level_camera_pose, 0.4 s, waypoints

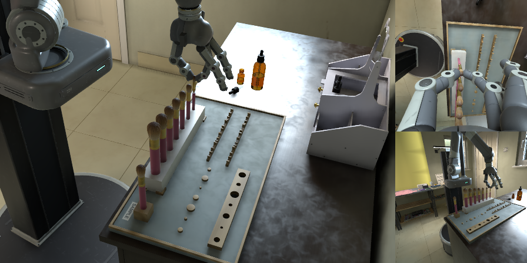R 13 684 1071, 9 100 -2, 94 -9 -34, 4, tips 0 -14 174, 30 95 176, 0 13 177, -30 95 176. Base. Camera 865, 2 64 77, 100 -3 0
R503671518509600498594491466004t500500500i500500500m500500500r500500500 B500500500

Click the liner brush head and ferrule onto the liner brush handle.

R503672518509600498594491466000t500529483m500454469
